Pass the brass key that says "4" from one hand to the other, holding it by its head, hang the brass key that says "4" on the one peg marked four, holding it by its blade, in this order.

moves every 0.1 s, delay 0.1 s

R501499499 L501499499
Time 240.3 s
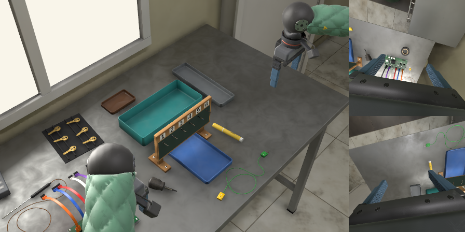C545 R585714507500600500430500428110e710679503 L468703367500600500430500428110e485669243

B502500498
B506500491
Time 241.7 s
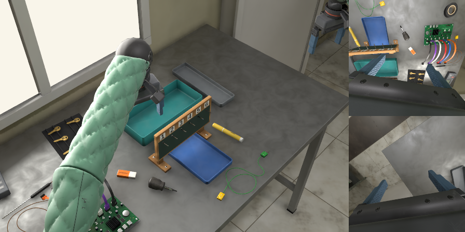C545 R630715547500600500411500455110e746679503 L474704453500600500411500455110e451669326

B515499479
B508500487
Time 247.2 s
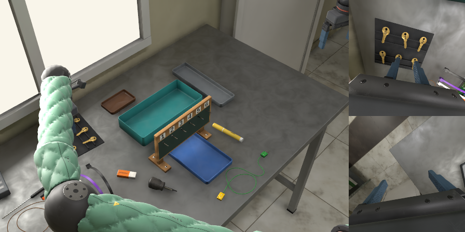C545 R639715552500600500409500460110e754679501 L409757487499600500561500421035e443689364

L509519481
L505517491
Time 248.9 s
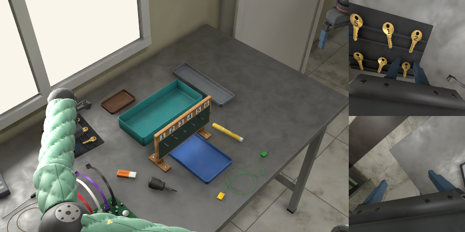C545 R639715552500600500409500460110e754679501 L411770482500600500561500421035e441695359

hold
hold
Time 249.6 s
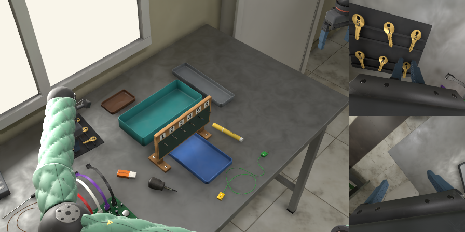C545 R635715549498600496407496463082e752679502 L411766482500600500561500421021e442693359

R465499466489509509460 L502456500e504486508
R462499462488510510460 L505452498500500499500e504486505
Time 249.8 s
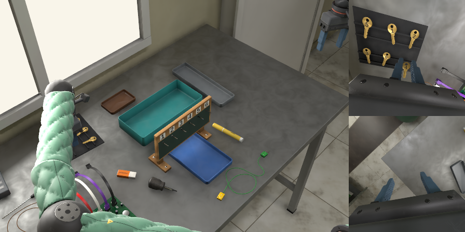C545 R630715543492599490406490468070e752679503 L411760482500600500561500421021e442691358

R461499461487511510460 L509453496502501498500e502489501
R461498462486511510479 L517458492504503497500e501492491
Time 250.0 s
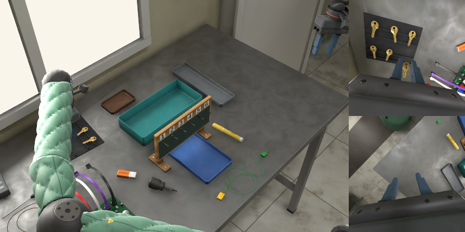C545 R619715533483596480405479479029e748680505 L413748481501600501560500420021e442687356

R460498461486510511500 L527463489506504495500
R461498462487510511500e486506509 L535471486508505493500
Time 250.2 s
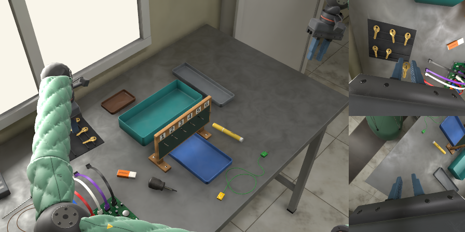C545 R612715527476594474405472487026e747680506 L416742479503600504559502419021e442686354

R461497462487510511500e486506509 L540478484510506491500
R459497462486510510500e485507510 L542481482511506490500
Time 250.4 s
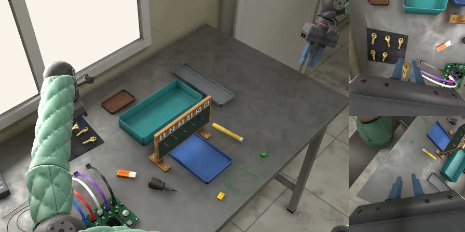C545 R604714519467589468407464497026e745681507 L424736476509599510556504417021e442687347

R459498462486510510500 L543483482511506490500
R459497462486510511500 L543483482510507490500
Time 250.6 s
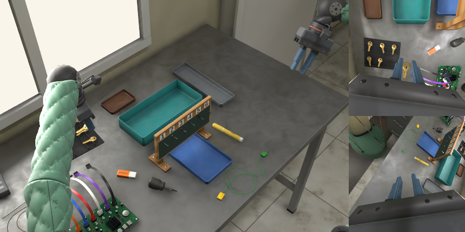C545 R592714509456581461410457510026e741683510 L435732472518596520551508415021e441691335

R460497462486510511500e483513511 L544484482510507490500
R459497462485509511500e481510511 L545483482511507490500
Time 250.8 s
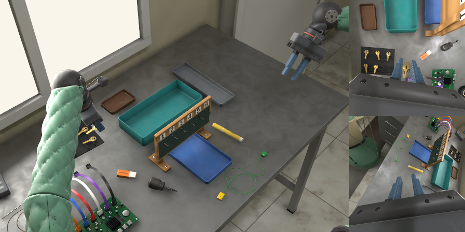C545 R586714503450575457414453519026e740684511 L442729469524594524548510413021e441693332

R458497461486509511500 L544482481511507490500
R458496461486509511500 L543483481511507490500
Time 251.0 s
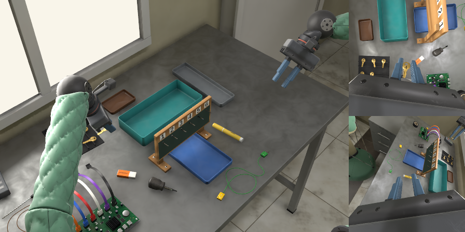C545 R574713493439564453421448532026e734687514 L454725464533589532544515411021e441698321

R459496462486508511500e473514513 L543483482510506490500
R459496462485508511500e470514513 L544483482511507490500
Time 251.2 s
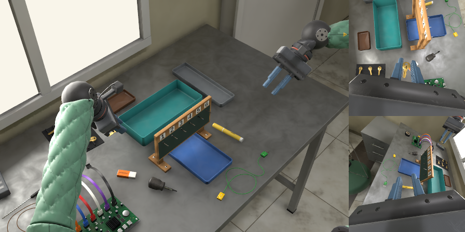C545 R567713487434557451425447540026e731688515 L460723461539585536542518411021e442700318

R459496462486507511500e467516514 L544482481511507490500
R459496462486507512500e464518514 L543482480511507490500
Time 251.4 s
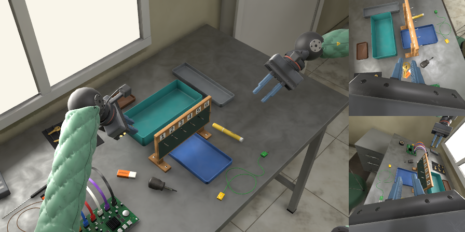C545 R556712477426544449433446552026e722691518 L471718456548577541538524411021e443704310

R459496462486507512500 L543482481511507490500
R459496462486506511500 L543483481510507490500
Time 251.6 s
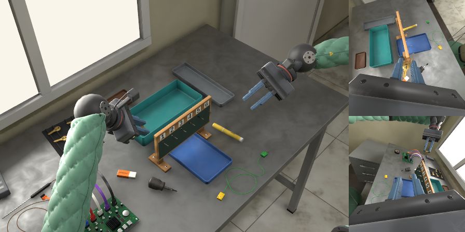C545 R547711469420532449440447560026e715693521 L480715452556570544535529411021e444707305

R459495462486506511500 L544482480510507490500
R460495463486506511500 L543482480511506490500
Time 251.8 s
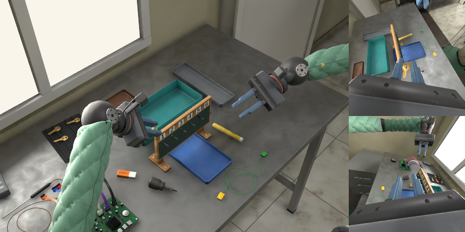C545 R538710461416521450447450568026e705696523 L489711448562563546533533411021e445710301

R461496463486506511500 L543481480511506490500
R461496462486506511500 L543481480511507490500
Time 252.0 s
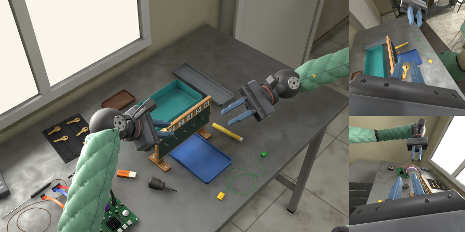C545 R529710453413509452454453575026e694700525 L498707443568554548532538413021e446713296

R462495464487506511500 L542482481511507491500
R469496470489505509500 L535485484509506492500
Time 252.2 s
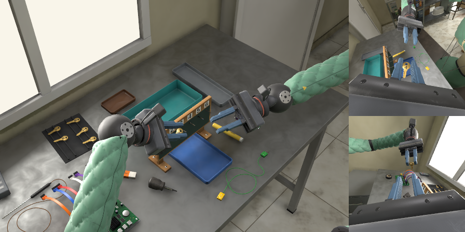C545 R522709447411501454459457580026e688701525 L505705440573548549530541414021e447714295

R478497479492504507500e463530501 L526488488506504494500
R490497489e477525499 L515493493503502497500
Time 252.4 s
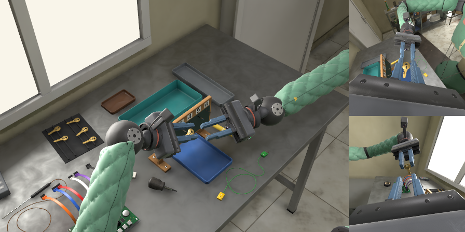C545 R515709441410491458465461585026e674707526 L512702437578540548529545416021e448715291

R498498496498501502500e491513500 L507496498501501499500
Re495507499
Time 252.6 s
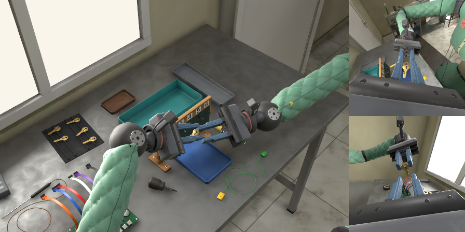C545 R514709440409489459466462586026e673709526 L513701436578539548529546416021e448716291

L501498500
hold
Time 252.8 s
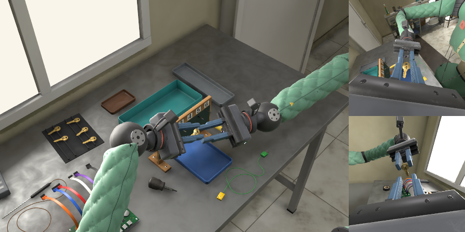C545 R514709440409488459466462586026e672709526 L513701436578539548529546416021e448716291

hold
hold
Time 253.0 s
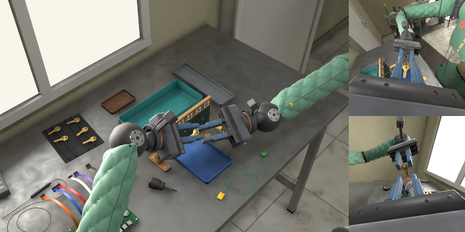C545 R514709440409489459466462586026e672709526 L513701436578539548529546416021e448716291

R502498499
R503497500
hold
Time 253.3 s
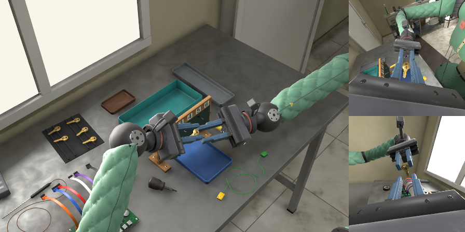C545 R514709440409489459466462586026e672709526 L513701436578539548529546416021e448716291

hold
hold
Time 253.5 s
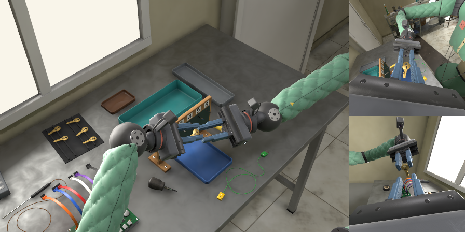C545 R514708440409489459466462586026e673709526 L513701436578539548529546416021e448716291

R492498494500499501500
R483497490
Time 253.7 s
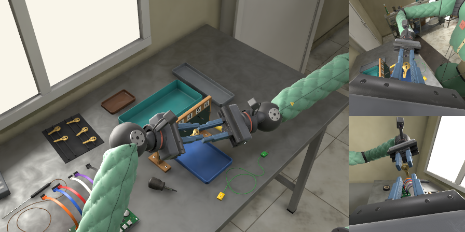C545 R514708440409489459466462586026e673709526 L513701436578539548529546416021e448716291

R481497491
R486496493
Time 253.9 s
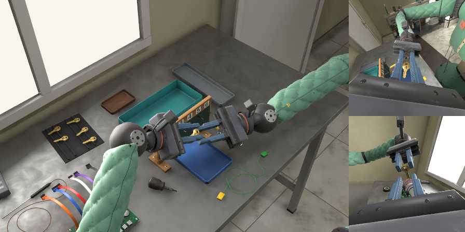C545 R510708438410488458465462586026e668710525 L513701436578539548529546416021e448716291

R494497495
hold
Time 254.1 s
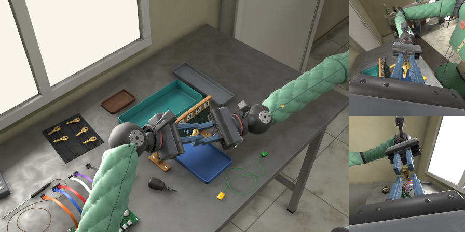C545 R507708436410488458465462586026e664709525 L513701436579539548529546416021e448716292

hold
R501499500499500501474
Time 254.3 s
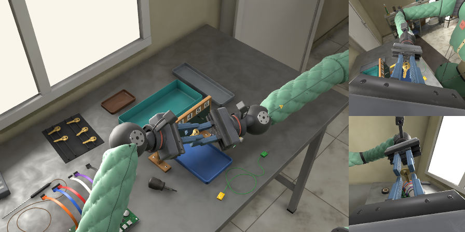C545 R506708436410488458465462586026e664709524 L513701436578539548529546416021e448716292

hold
R501499499500500500500
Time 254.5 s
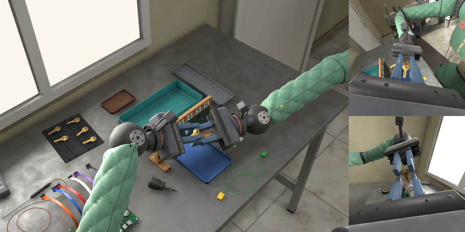C545 R506708436410487458466462586026e663710524 L513701436578539548529546416021e448716292

hold
hold
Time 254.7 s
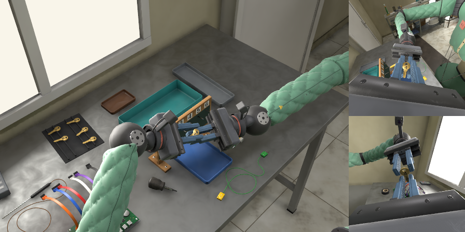C545 R506708436410487459466462586007e663710524 L513701436579539548529545416021e448716292

hold
hold
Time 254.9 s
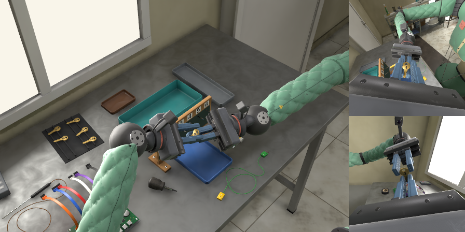C545 R506708436410487459466463586007e663710524 L513701436579539548529546416020e448716291

hold
L501498500500500500519
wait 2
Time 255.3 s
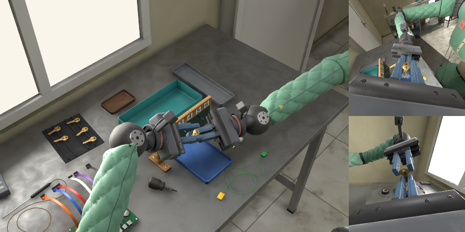C545 R506708436410487459466463586007e663710524 L513701436579539548529545416020e448716292

hold
R505499501 L500497497
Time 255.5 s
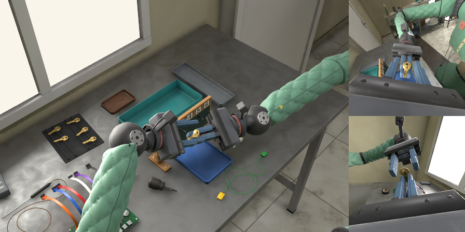C545 R506708436410487458466462586007e663710524 L513701436579539548529545416039e448716292

R511499504 L496493494
R516503509499503499500 L490488490
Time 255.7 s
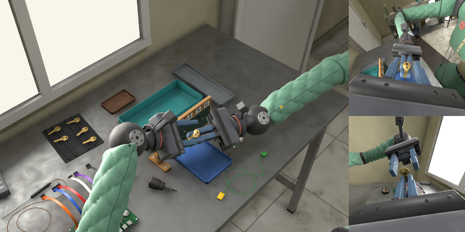C545 R507708436410487458466462586007e664710525 L513701436579539548529545416039e448716291

R517508513497507498500 L486483486
R514513515495511496500 L482481483
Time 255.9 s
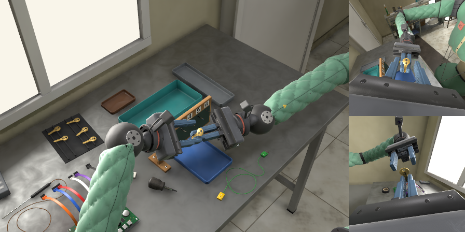C545 R510709438409488460467463587007e668709525 L511699434579539548529546416039e449717290

R507515515495514495500 L482481482
R503516515494516495500 L483483484
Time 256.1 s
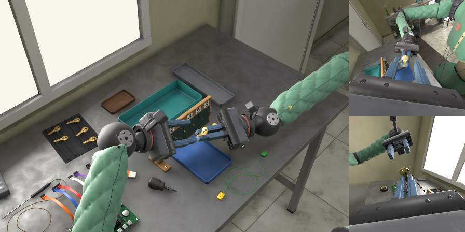C545 R513712442405489470475468591007e671701525 L506694430579539548529546416039e450719286

R502517516494516494500 L487486488
R502517516494516494500 L494491493
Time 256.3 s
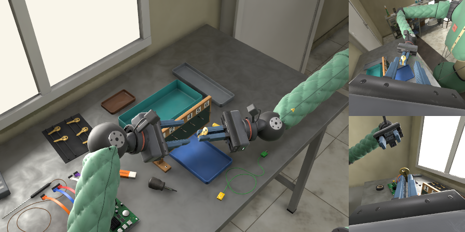C545 R513716446402492482485473595007e670695524 L502691426579539548529546416039e451720285

R503517517493517494500 L499494497
R504517515493517494500
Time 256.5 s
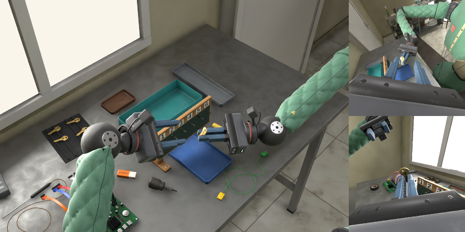C545 R513719449401495491492477597007e669693523 L500690425579539548529545416039e451720285

R504518515494517494500
R504518515494516494500
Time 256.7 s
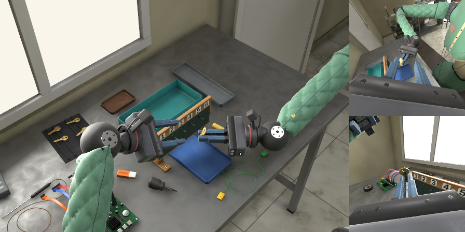C545 R514724453400500506506483598007e665689522 L500689425579539548529545416039e451720285

R504518515493517495500
R504517515493517495500
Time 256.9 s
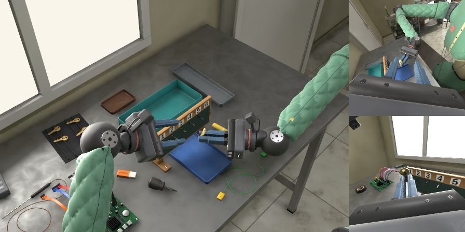C545 R515729457402505518517488598007e662689521 L500689425579539548529545416039e451720285

R504517514494517494500
R505517515494517494500
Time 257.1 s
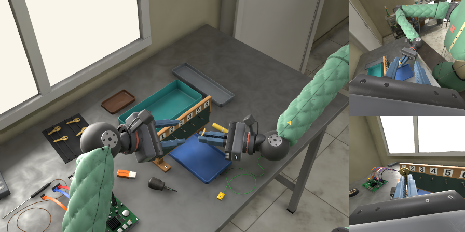C545 R515732459404508527526491596007e660689521 L500689425579539548529545416039e451720285

R505518514493516494500
R505518515493516495500e480506497
